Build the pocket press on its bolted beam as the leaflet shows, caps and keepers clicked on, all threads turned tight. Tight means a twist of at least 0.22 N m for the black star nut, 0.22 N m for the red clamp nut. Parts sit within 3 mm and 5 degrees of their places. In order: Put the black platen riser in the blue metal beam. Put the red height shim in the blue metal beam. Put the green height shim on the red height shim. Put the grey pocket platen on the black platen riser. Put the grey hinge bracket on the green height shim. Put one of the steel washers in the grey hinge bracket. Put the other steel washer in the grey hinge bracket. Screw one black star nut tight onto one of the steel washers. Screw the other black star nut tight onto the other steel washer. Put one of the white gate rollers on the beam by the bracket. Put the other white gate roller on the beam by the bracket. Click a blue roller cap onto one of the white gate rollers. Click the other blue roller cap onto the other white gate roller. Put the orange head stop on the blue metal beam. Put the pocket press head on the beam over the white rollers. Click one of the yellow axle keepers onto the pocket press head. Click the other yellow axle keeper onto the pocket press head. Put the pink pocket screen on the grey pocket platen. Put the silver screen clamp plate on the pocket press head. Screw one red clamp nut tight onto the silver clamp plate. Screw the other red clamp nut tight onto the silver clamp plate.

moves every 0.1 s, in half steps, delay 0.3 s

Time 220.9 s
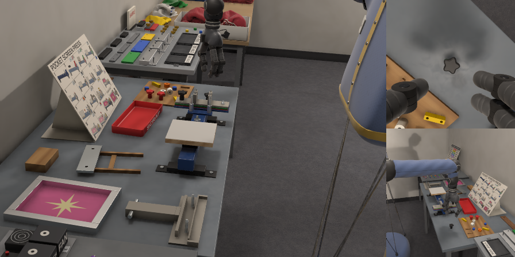C524 R524662754500600500549500413052t500462677i515536678m485537678e628560773

Re492476499
Re492476499
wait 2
R500488498t500505500i500495500m500495500e496486502
R500486498e492480501
R502512498t500505500
R502548498502498500500t500505500i500495500m500496500
R504574498t500501500i500499500m500500501
R502572498t500504499i500497500m500497500
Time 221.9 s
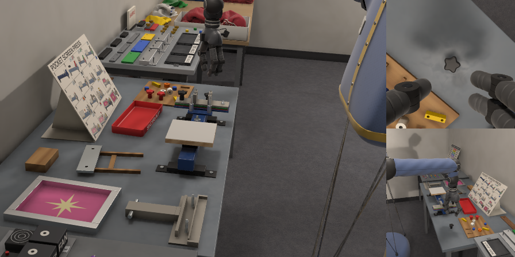C524 R523661754500600500549500413044t500466677i515532678m485533678e628558773

R502556498500500500500t500502500m500497500
R502534498t500503499m500497499
R502514496t500500501m500498500
hold
R502496498
